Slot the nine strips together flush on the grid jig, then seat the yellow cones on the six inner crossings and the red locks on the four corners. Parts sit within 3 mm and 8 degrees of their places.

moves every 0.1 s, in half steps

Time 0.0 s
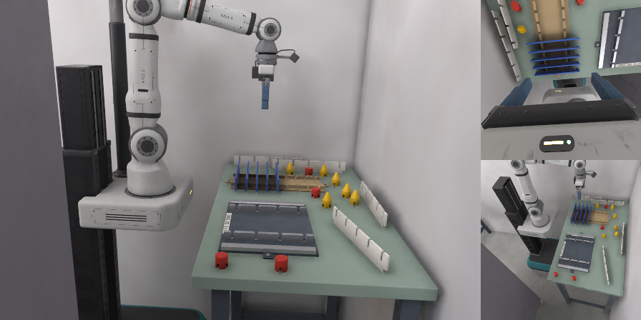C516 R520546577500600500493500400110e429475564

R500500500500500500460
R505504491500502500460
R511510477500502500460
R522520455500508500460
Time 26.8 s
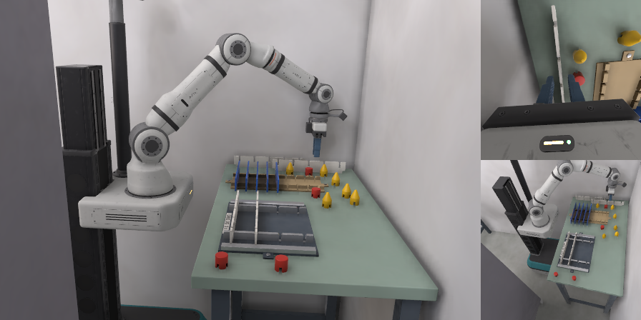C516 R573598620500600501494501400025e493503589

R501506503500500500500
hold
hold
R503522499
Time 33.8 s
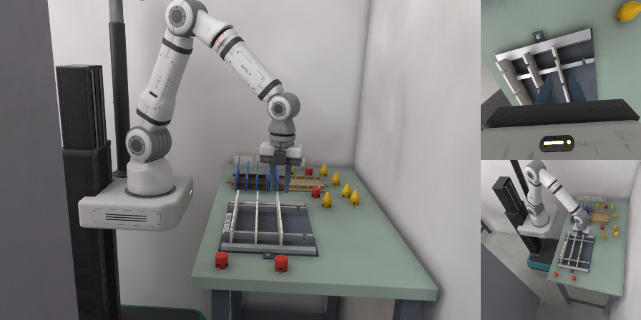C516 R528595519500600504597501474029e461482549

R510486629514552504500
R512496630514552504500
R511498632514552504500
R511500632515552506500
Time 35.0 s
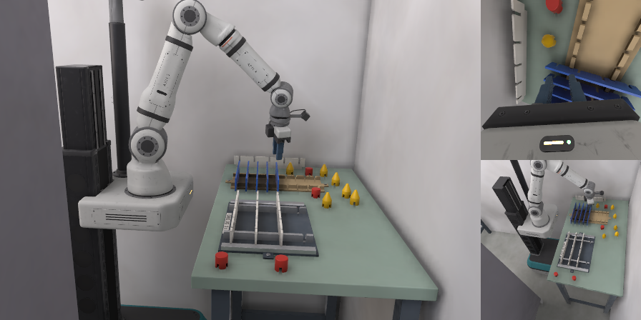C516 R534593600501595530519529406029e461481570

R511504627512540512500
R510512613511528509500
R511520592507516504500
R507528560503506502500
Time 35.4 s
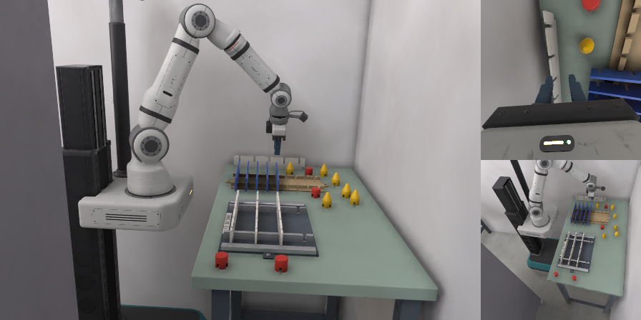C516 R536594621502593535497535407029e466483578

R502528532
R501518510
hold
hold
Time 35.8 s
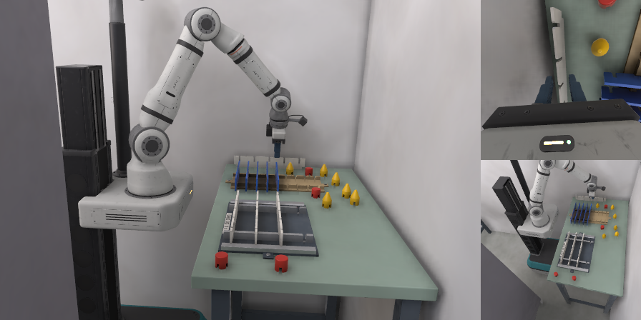C516 R537599627502593536496536407029e469485580

hold
R502522508500502500500
R503542518
R504552521500502500500
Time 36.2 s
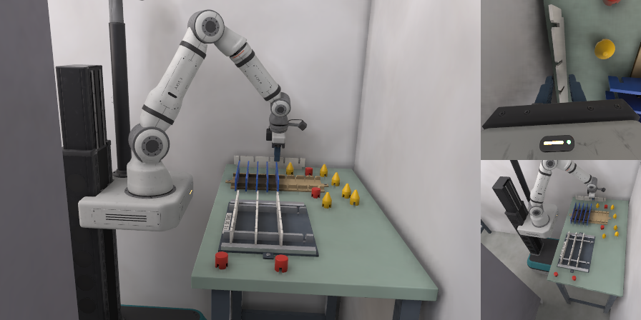C516 R537603629502593536495536407029e472487582

R503544518
R499526509
R500510504
hold
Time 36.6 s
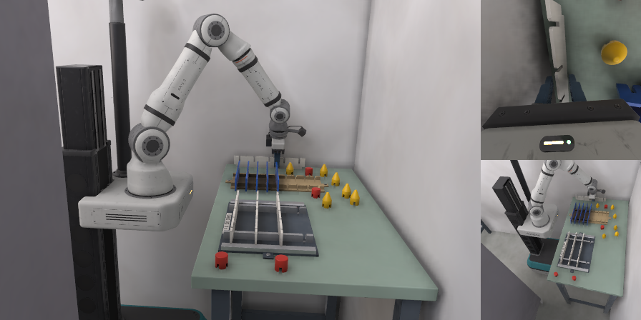C516 R537609632502593536494536407029e476489585

hold
R500498500500500500471
hold
hold
hold
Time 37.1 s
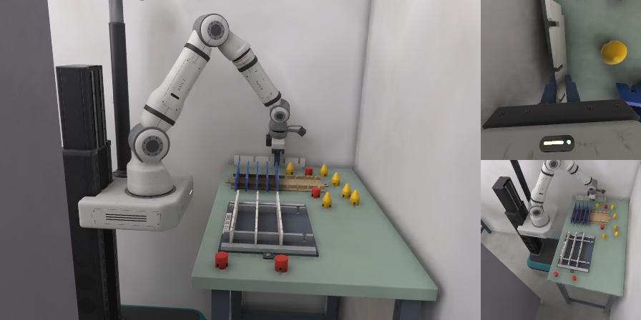C516 R537609632502593536494536407011e476489584

hold
hold
R500498500
R500482500
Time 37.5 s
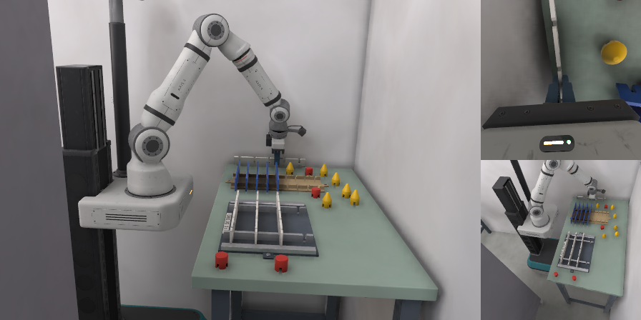C516 R537609632502593536494536407004e476489584

R500462496
R499440474
R501428447500498500500
R504430414498488496500
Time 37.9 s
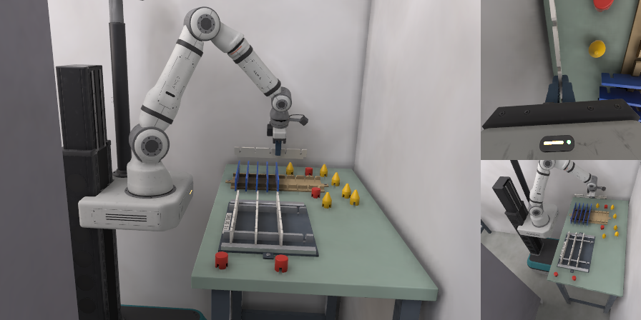C516 R537598626503593536495537407004e469485580

R505444389493476491500
R503462372490462489500
R503476365486452487500
R504486363484448484500
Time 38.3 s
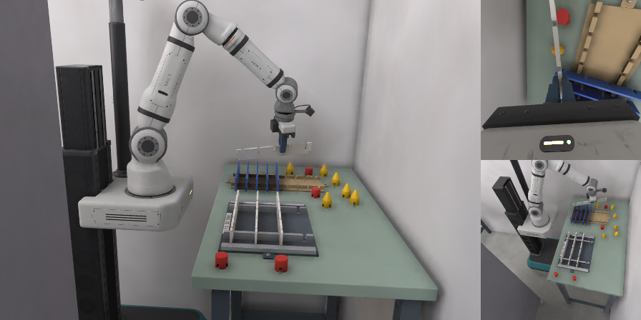C516 R539589598501595530526529408004e462481570

R504492363484446484500
R503496360485444486500
R505500361484444488500
R505502361483444490500
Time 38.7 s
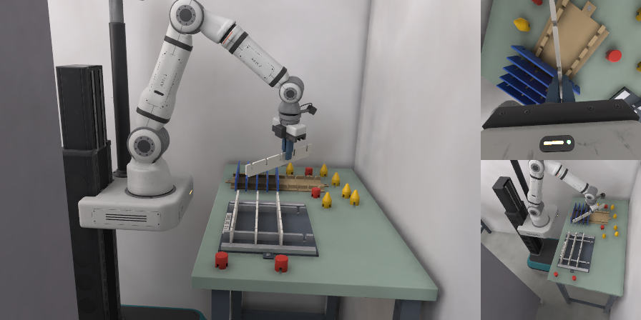C516 R539588569502598521562516423004e461480563

R503502360484444491500
R503504360485442494500
R505502361485442494500
R505502361484442495500
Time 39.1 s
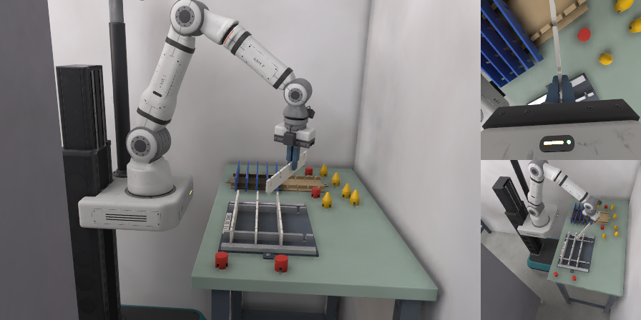C516 R540588540500599512588505453004e463482556

R505504361484444495500
R505512361486446496500
R504520366488450497500
R504534382489464498500
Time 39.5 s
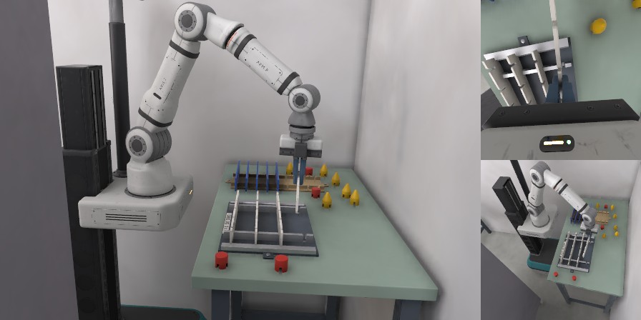C516 R541591512500600503599500488004e468485546

R504544407493480500500
R503546444496490500500
R502540473
R501522491
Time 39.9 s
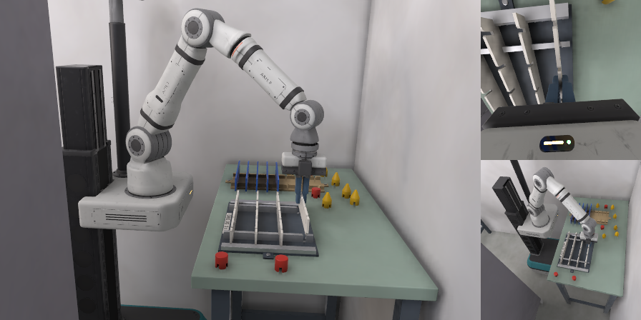C516 R541599502500600500600500495004e474489539

R501508498
hold
hold
R500506500
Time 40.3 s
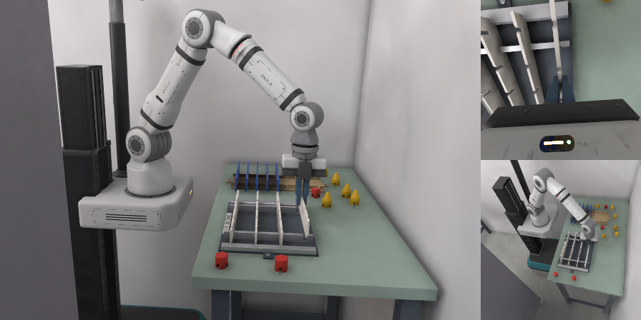C516 R542600502500600500600500494004e474490539

R500516500
R500524500
R500526500
R500526500
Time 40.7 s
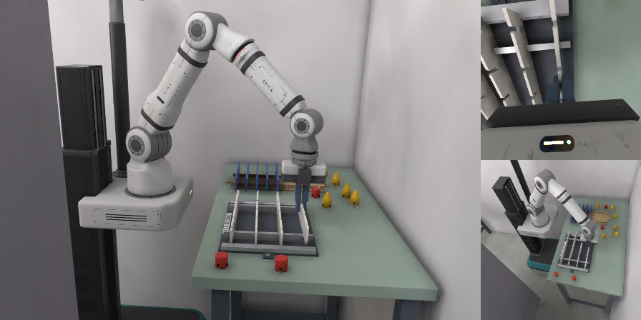C516 R542604502500600500600500494004e476491538

R499524502
R500516500
hold
R500500500500500500500
hold
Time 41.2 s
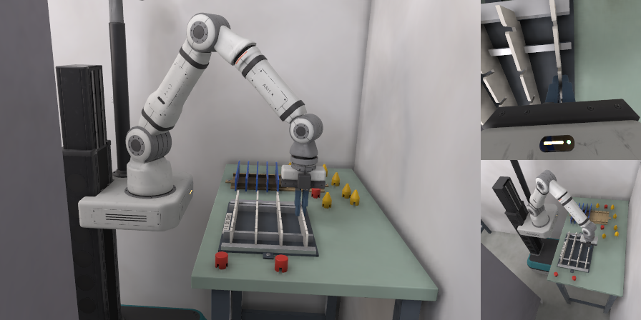C516 R542607502500600500600500494004e478492537

R500502500500500500518
hold
hold
hold
hold
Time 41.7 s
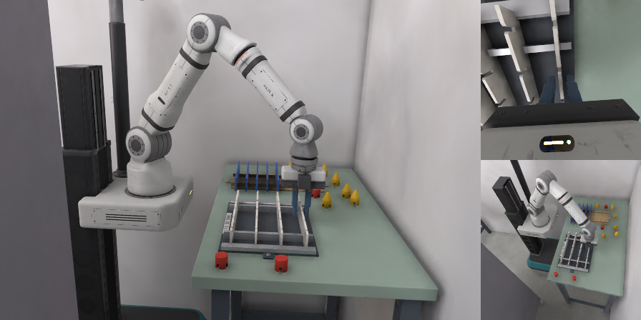C516 R542608502500600500600500494022e478492537

hold
R500496500
R500480500
R499462506
